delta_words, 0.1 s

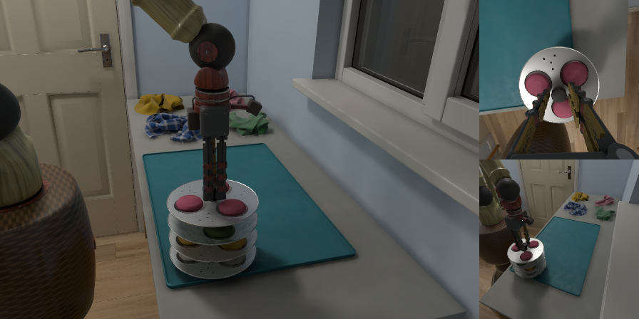R -44 420 755, 0 100 0, 18 0 -98, 40. Base. Camera 617, 1 43 90, 100 -3 0

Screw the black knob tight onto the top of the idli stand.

R right 0 tipaway 0 B500500500
